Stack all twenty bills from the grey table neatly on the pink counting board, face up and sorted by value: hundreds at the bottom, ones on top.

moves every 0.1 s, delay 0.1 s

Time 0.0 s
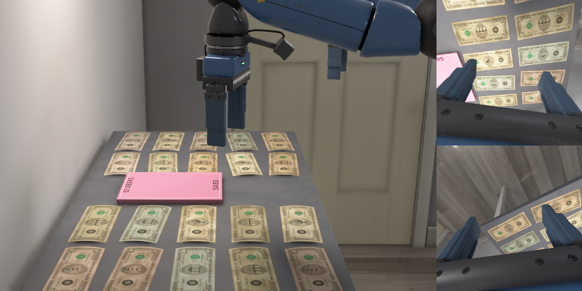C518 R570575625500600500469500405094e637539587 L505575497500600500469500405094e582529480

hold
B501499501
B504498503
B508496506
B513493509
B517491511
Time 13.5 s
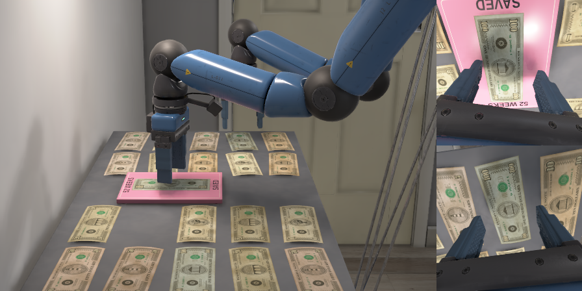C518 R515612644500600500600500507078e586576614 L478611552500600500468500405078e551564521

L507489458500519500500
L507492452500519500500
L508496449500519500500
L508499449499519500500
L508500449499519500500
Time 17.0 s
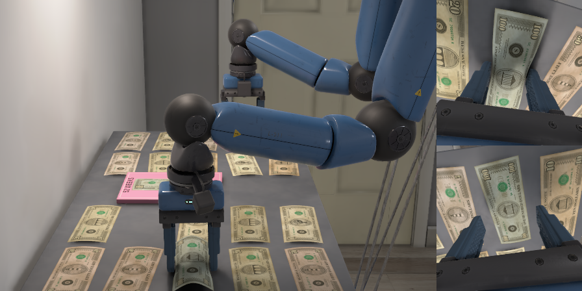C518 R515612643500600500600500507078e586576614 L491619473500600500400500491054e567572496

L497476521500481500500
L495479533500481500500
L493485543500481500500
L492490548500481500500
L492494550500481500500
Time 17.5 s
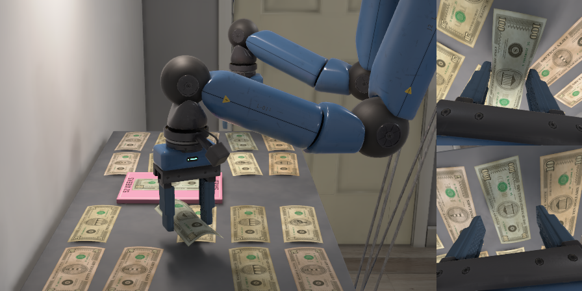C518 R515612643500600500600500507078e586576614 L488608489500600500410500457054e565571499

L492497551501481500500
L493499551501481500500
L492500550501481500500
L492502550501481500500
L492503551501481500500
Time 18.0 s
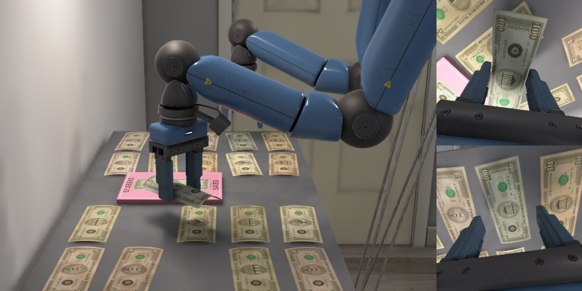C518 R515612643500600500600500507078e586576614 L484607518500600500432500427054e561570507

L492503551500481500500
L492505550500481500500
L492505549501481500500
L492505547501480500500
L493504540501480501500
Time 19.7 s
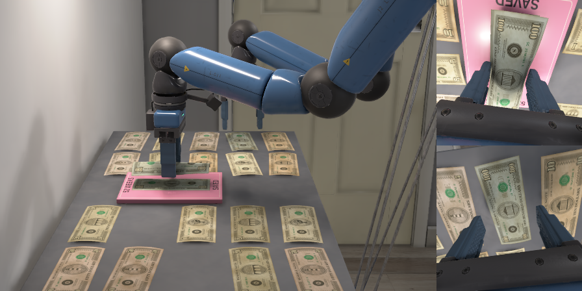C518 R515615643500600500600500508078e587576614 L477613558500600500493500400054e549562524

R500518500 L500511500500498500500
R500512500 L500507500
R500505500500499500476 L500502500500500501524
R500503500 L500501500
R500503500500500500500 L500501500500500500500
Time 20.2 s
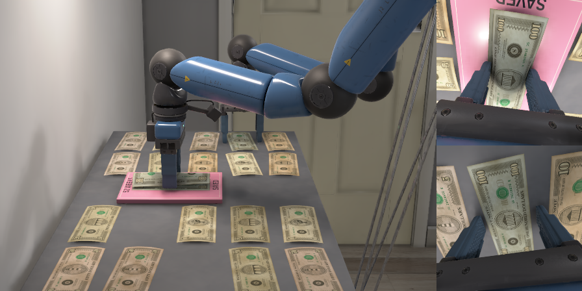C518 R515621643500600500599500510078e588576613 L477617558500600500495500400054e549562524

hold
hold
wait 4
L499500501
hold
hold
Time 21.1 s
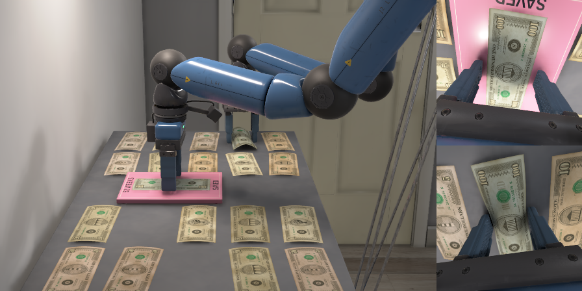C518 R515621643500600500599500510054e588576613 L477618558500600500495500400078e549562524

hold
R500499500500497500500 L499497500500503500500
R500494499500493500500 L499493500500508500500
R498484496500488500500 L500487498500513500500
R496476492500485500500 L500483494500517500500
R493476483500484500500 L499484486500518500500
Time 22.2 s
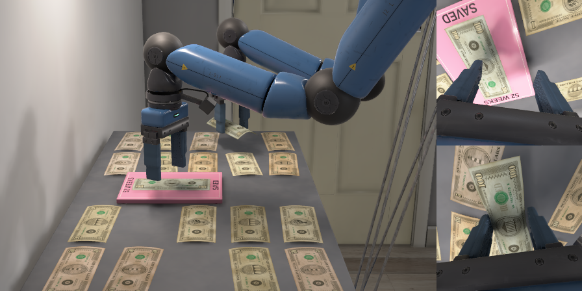C518 R507610626500600501586500550054e582575613 L475608543500600500450500414078e550564518

R479496454499484500500 L495500449499519500500
R479496454499484500500 L494500448499519500500
R480497454499484500500 L494500448500519500500
R480498454500483500500 L495501448500519500500
R479500454500483501500 L495502448499519500500
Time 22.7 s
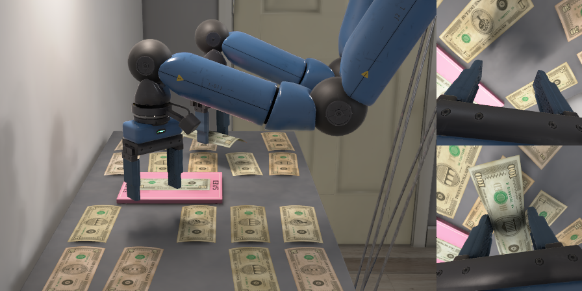C518 R496608600500600500566500575054e571573609 L472607515500600501422501438078e550565507

R479501454499484501500 L494503448499519501500
R479502455499484500500 L494505449500519501500
R479504455499484500500 L495506451500518500500
R480505456499484500500 L496506457499518500500
R482504459500484500500 L496506463499519500500
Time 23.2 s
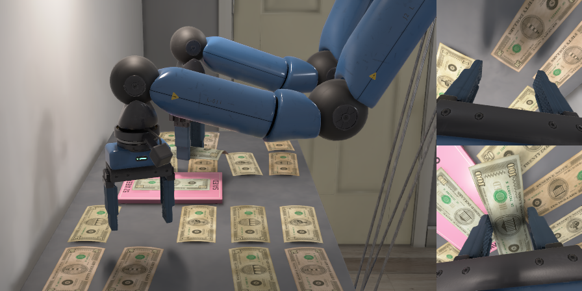C518 R483610572500600500536500593054e555567597 L469610484500600501404500473078e547563495

R486503468500484501500 L497505473499519500500
R490502477499484501500 L498503482499518501500
R494501486499486500500 L499501490500516501500
R497500494499490500500 L500500496500512500500
R499501498500494500500 L500500499499506500500
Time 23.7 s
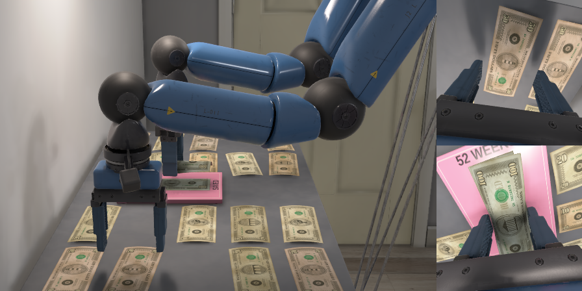C518 R477611558500600500510500600054e549562591 L468612472500600501400500504078e545562492

R499500500
L500500500500500500500
hold
R501500500 L500501500
R501506500 L501509500
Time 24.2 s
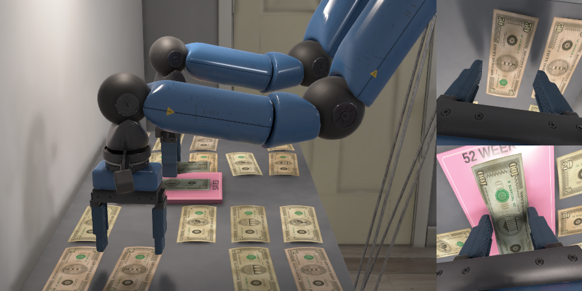C518 R477611558500600500505500600054e549562591 L468612472500600500400500509078e545562491

R500511500 L501517501
R500512501 L501520501
R500511501 L500517500
R500507500 L500510500
R501503500500500501524 L500504500500500500476
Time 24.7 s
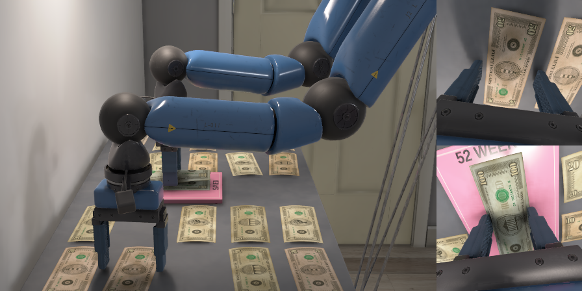C518 R477616558500600500505500600054e549562591 L468621472500600500400500509078e546562492

hold
L500501500
R500500500
hold
hold
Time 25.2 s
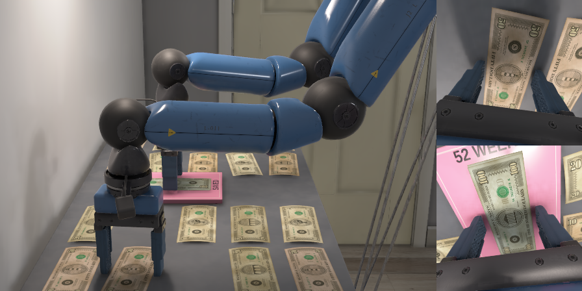C518 R477617558499600500505500600078e550563591 L468622472500600500400500509064e545562492

hold
hold
hold
R500497500499504500500 L501496500500496500500
R500493500499508500500 L501491500500492500500
R500488501500511499500 L500483502500487500500
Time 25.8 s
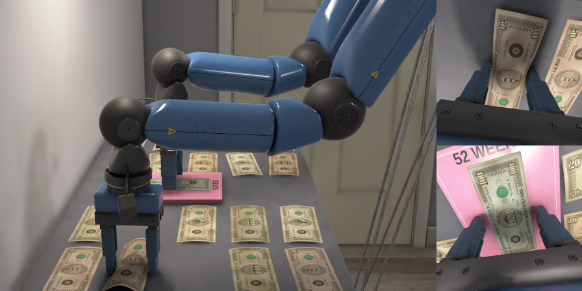C518 R477616558499600500511501599078e550563592 L468620472500600500400500503054e546562492

R500485502500515499500 L501477506500483500500
R499484505500517500500 L502477514500481500500
R499486508500517500500 L503480521500481500500
R498490512500517500500 L503484531500482500500
R497493516500516500500 L504489539500482500500
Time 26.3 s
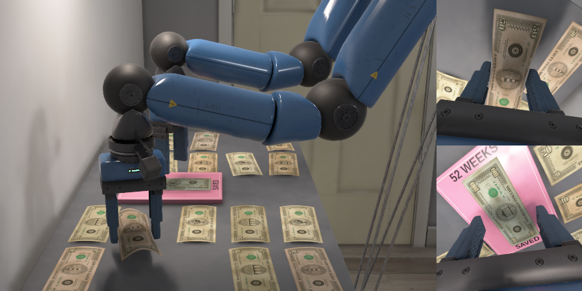C518 R476608561500600499541501591078e549563593 L469609482500600500405500469054e547563496

R496496521500516500500 L505494546500481500500
R495498524500517500500 L506497550501481500500
R495500527501517500500 L506499551501481500500
R495500529501516500500 L505500551500481500500
R494500529500516500500 L506500552500481499500
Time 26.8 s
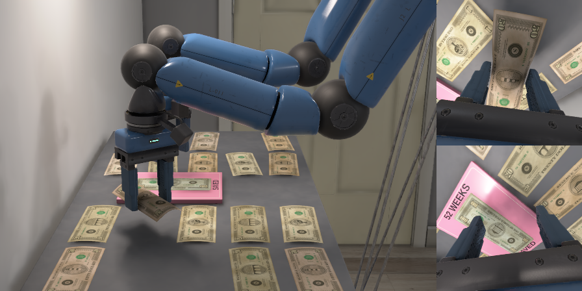C518 R474607573500600500565500576078e549563597 L472607506499600500420499439054e550565503

R494500529500517500500 L506501552501481499500
R495501529500517500500 L506501552501481500500
R495503528500517500500 L506502551501481500500
R495505526500517500500 L505503551501482500500
R495506523500516500500 L505504549500482500500
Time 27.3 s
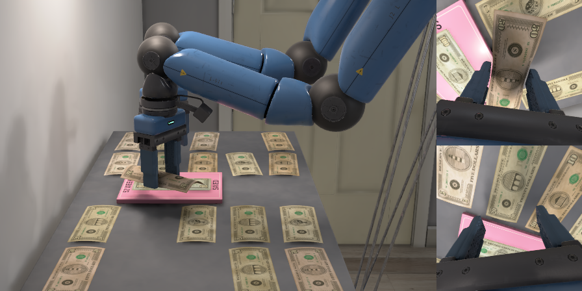C518 R471608590500600500587500550078e548564603 L475608535500600500447500415054e550565514

R496506519500516500500 L505504544500481500500
R497505515501517500500 L504505537501481500500
R498504511501517500500 L503504527501481500500
R499503506500516500500 L503502518501481500500
R500502503500513500500 L501501510500484500500
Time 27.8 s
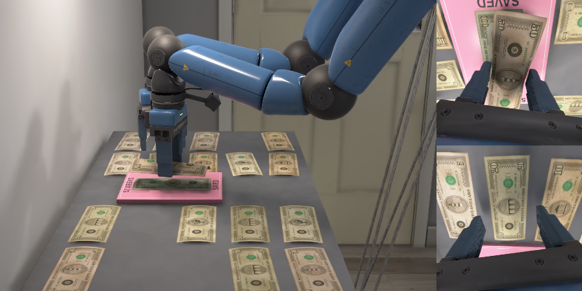C518 R469612598500600500598500520078e548564606 L477611556500600500481500402054e549562523

R500501502500510500500 L500500505500489500500
R500500501500506500500 L500500502501494501500
hold
L500500499500500500500
L500499499
L500500500
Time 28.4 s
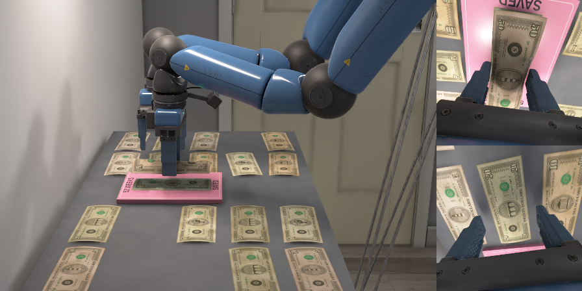C518 R469612599500600500600500507078e548564607 L477611558500600500496500400054e549562524

L501506500
L501511500
L500513500
L500512500500500500524
L500508500
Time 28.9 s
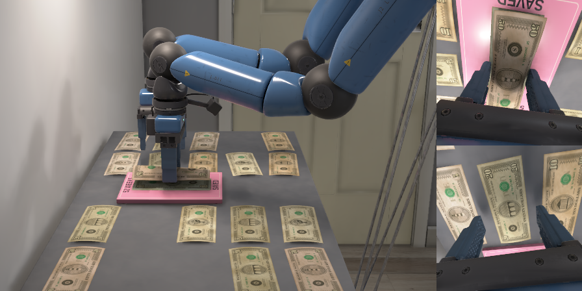C518 R469612599500600500600500507078e548564607 L477616558500600500496500400054e549562524

hold
hold
hold
hold
hold
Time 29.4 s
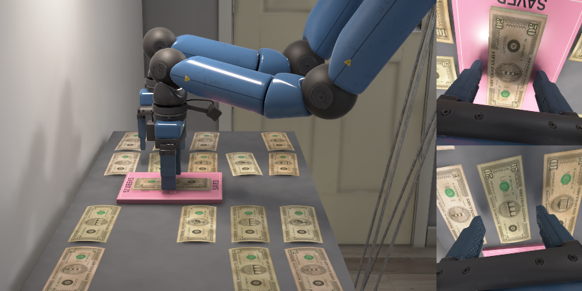C518 R469612599500600500600500507078e548564607 L477617558500600500496500400078e549562524

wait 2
L501497500500504500500
L500494499500508500500
L498489495500513500500
L496484489500517500500
L492484478500519500500
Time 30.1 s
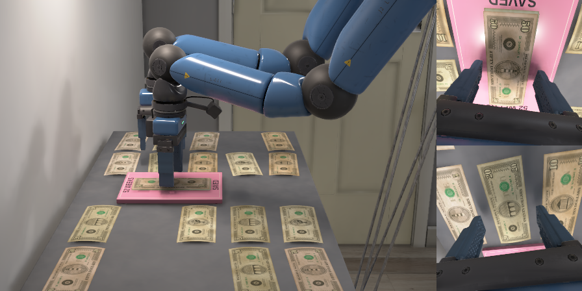C518 R469612599500600500600500507078e548564607 L477614557500600500484500401078e549562523

L488487467500519500500
L485490458500519500500
L482493452499519500500
L481495450499519500500
L481498450500519500500
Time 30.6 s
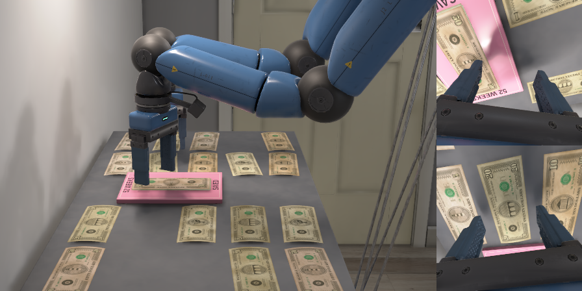C518 R469612599500600500600500507078e548564607 L468608535500600500446500416078e544561514

L481500449500519500500
L481500449499519500500
L481501450499519500500
L481503450500519500500
L481505449500519501500
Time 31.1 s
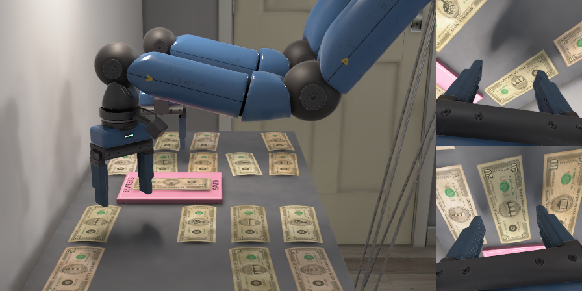C518 R469612599500600500600500507078e548564607 L458608506501600500419501441078e536556503

L481506449499519501500
L482506451499519500500
L483505453500519500500
R500500500 L485504461500519501500
L489503471499519501500
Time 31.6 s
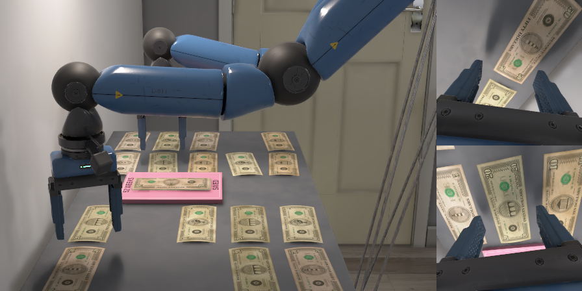C518 R469612599500600500600500507078e548564607 L449611481501600501404501471078e527547493

L493502482499516501500
L497500492500512500500
L499500498500506500500
hold
hold
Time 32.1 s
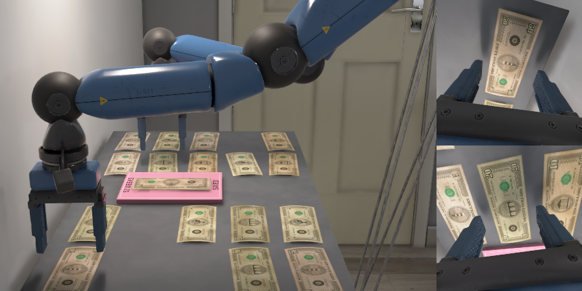C518 R469612599500600500600500507078e547564607 L445612472500600500400500496078e522541488

L500499500
hold
hold
L501499500
hold
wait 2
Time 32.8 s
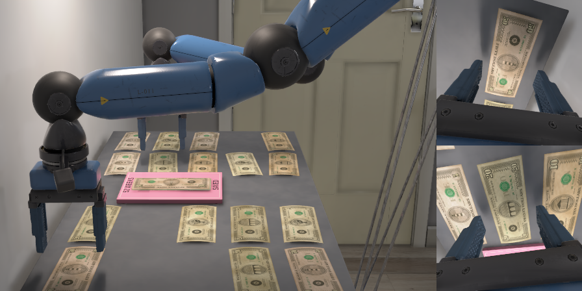C518 R469612599500600500600500507078e547564607 L446612472500600500400500496078e523541488

L500509500500502500500
L500518500500504500500
L501520500500504500500
L501518500500503500500
L500511500
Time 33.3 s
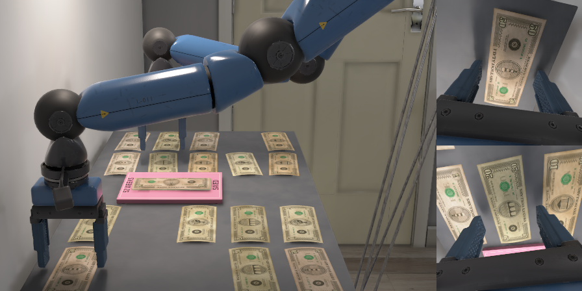C518 R469612599500600500600500507078e547564607 L446620472501600500400501501078e521539488

L500504500500500501476
L500501500
L500501500500500500500
hold
hold
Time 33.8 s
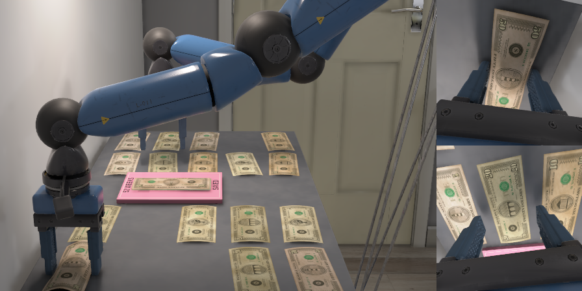C518 R469612599500600500600500507078e547564607 L446622472500600500400500502054e519536488

hold
L500496500500497500500
L501490501500492500500
L502483505500487500500
L505478511500483500500
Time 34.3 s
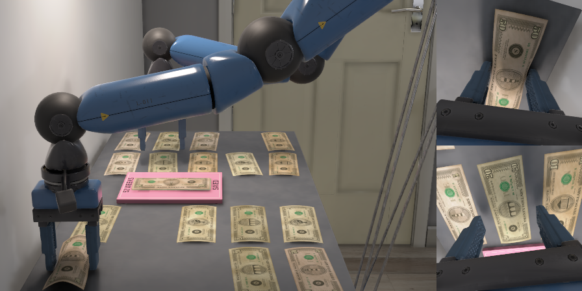C518 R468612599500600500600500507078e547564607 L446619472500600500400500493054e521538488

L509477521500481500500
L513480533500481500500
L516485543500481500500
L518490549500481499500
L520494551500481499500
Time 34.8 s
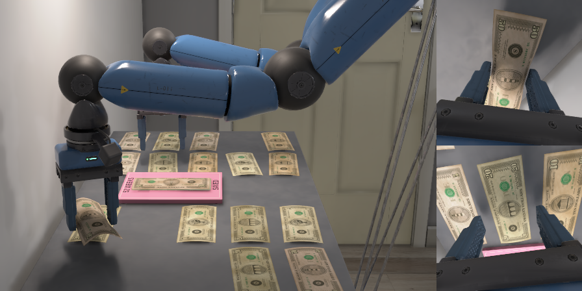C518 R469612599500600500600500507078e547564607 L452608489499600500409499458054e531551496

L520497551500481500500
L520500551501481500500
L519501551501481499500
L519502551501481499500
L519502551500481500500
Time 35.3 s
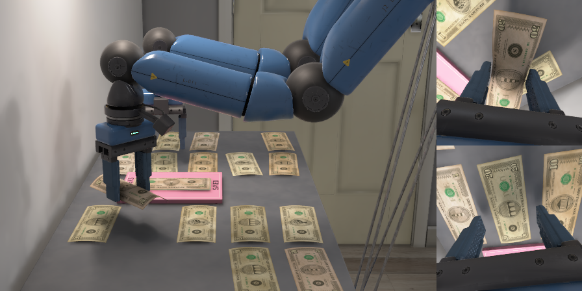C518 R469612599500600500600500507078e547564607 L462607518500600500431500428054e540559508

L520503551500481500500
L519504550501481500500
L519505549501481500500
L518504547500481500500
L515504540500481500500
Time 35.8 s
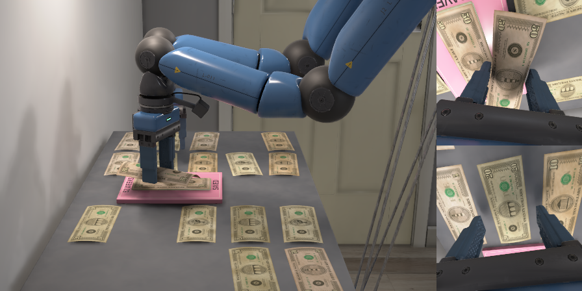C518 R469612599500600500600500507078e547564607 L474610548500600499465499406054e548562521

L511503530501481500500
L507501518501484500500
L503500508501488500500
L501500502501493500500
L500500500
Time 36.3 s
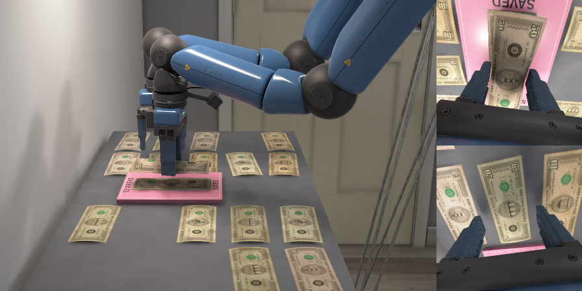C518 R469612599500600500600500507078e547564607 L477611558500600500490500401054e549562524

hold
hold
L500506500500499500500
L500512500500497499500
L500513500500497499500
L500511501500497500524
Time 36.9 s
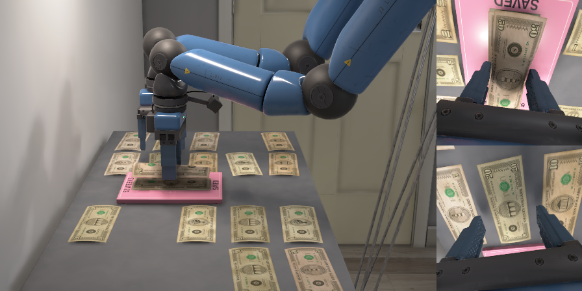C518 R469612599500600500600500507078e547564607 L477614558501600500493500400054e549562524

L500507501
L500503500
hold
hold
hold
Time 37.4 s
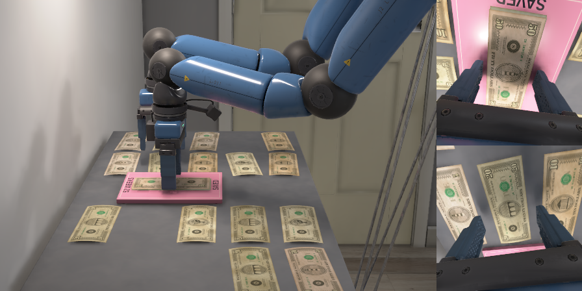C518 R469612599500600500600500507078e547564607 L477617558500600500496500400078e549562524

L501497500500503500500
L501493499500507500500
L504488495500512500500
L509485488500516500500
L517485476500517500500
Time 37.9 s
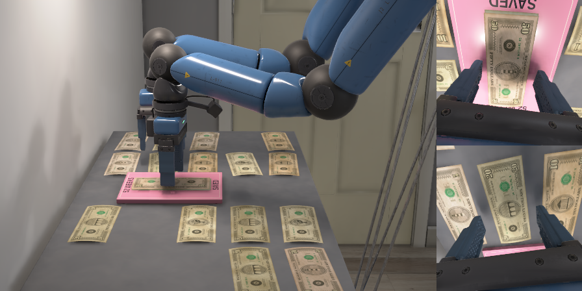C518 R469612599500600500600500507078e547564607 L478614557500600500485500401078e550563523

L523487466500517500500
L527490461499517500500
L529494458499517500500
L530498457500517500500
L530501457500517500500
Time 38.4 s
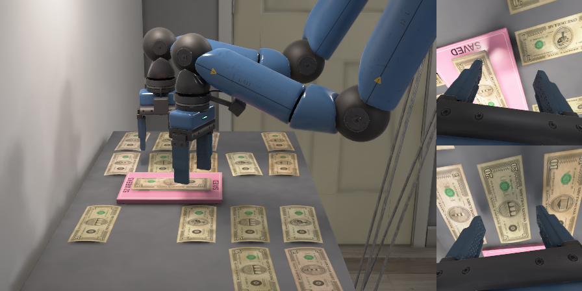C518 R469612599500600500600500507078e547564607 L492608536500600500450500413078e567572511

L530504457499517499500
L530505457499517499500
L530505456500517500500
L530504457500517500500
L530502457499517500500
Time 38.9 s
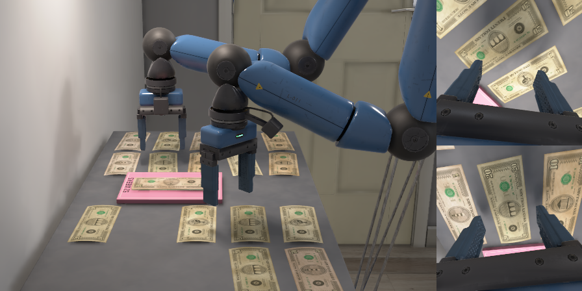C518 R469612599500600500600500507078e547564607 L509610512500600501425500434078e587576504

L530501457499516500500
L530501457499516499500
L529502457499517499500
L529503456499517500500
L529504457499517500500
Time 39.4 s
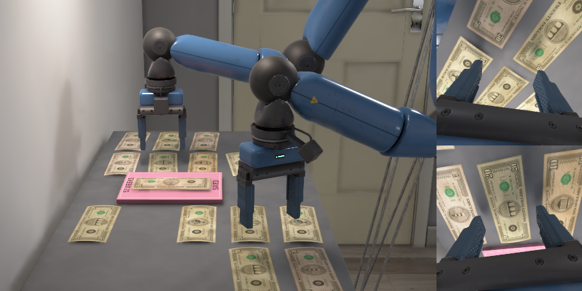C518 R469612599500600500600500507078e547564607 L524610491500600501409500459078e599576505

L526504462499517500500
L522504468499517500500
L514503478499514500500
L507502489499510499500
L502501496499506499500
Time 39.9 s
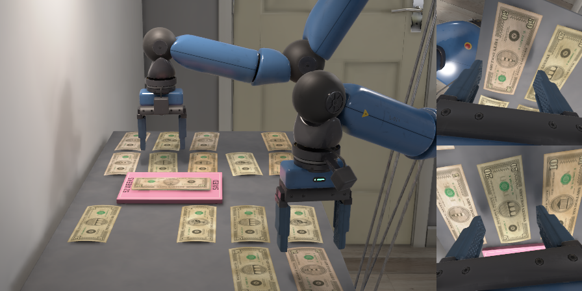C518 R469612599500600500600500507078e547564607 L537612473499600501401499489078e604575510

hold
hold
hold
L500509500
L500518500
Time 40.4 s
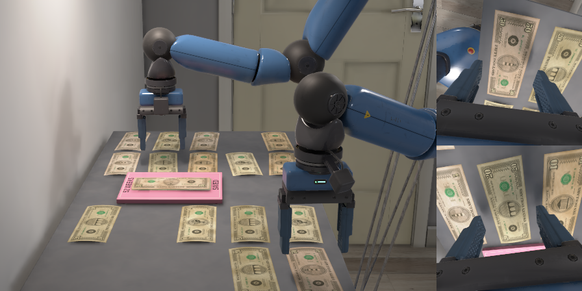C518 R469612599500600500600500507078e547564607 L537614472500600500400500495078e604575510

L500520501
L499518501
L499511500
L500504500500500501476
L500501500
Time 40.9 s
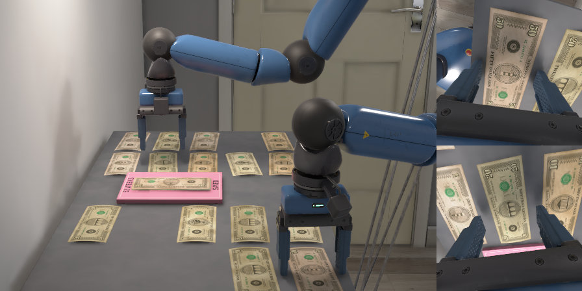C518 R469612599500600500600500507078e547564607 L537621472500600500400500495078e606575511

L500501500500500500500
hold
hold
hold
L500497500500497500500
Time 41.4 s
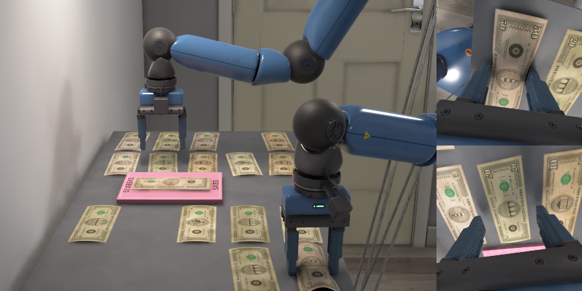C518 R469612599500600500600500507078e547564607 L537622472500600500400500495054e606574511

L499491501500493500500
L496483506500488500500
L492477512500484500500
L484478523500483500500
L477483533500483500500
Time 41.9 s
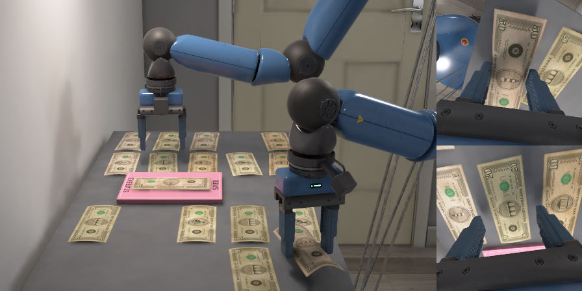C518 R469612599500600500600500507078e547564607 L534614476500600500403500474054e605575510

L473490539500483500500
L471496542501483500500
L470499543501483500500
L471500543501483500500
L471500543501483501500
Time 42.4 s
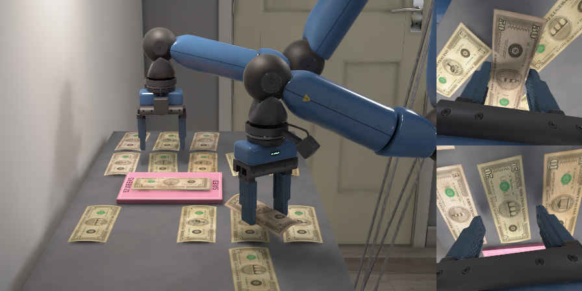C518 R469612599500600500600500507078e547564607 L519610498500600499417500444054e596576504

L470499543501483501500
L470497543501483500500
L470496542500483500500
L470497543500483500500
L470498543501483500500
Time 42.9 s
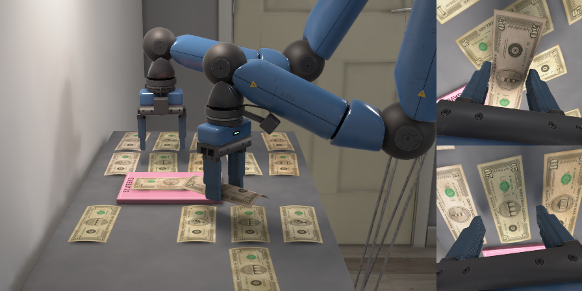C518 R469612599500600500600500507078e547564607 L502609522500600499440499420054e578575506

L470500542501483501500
L471502542501483501500
L471503543501483500500
L471503542501483500500
L474503537500483501500
